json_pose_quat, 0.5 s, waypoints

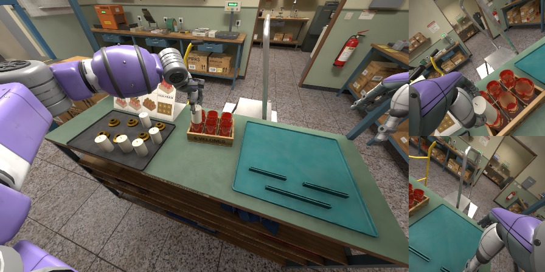R 497 -253 307, 0 0 -100, 100 0 0, 96, tips 15 -12 123, 21 106 124, 4 106 125, -13 107 122. L 591 217 178, 1 -1 -100, -100 0 -1, 38, tips 15 -19 124, 24 -72 125, 6 -72 125, -10 -42 56. Base. Camera 139 26 509, 66 23 -72, 32 -95 0
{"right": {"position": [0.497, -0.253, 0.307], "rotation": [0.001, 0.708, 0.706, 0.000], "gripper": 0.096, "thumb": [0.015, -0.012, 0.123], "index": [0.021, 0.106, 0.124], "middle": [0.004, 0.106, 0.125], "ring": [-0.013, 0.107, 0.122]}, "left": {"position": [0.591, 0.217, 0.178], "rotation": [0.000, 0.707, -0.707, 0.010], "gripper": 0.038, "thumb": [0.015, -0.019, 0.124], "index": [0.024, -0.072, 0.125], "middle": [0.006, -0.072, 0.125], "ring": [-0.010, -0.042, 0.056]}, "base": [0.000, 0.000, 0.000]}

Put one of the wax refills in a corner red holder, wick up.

{"right": {"rotation": [-0.002, 0.709, 0.705, -0.001]}, "left": {"position": [0.592, 0.217, 0.132], "rotation": [0.001, 0.707, -0.707, 0.010], "gripper": 0.024, "thumb": [0.016, -0.032, 0.122], "index": [0.024, -0.066, 0.124], "middle": [0.006, -0.066, 0.123], "ring": [-0.010, -0.043, 0.056]}, "base": [0.000, 0.000, 0.001]}
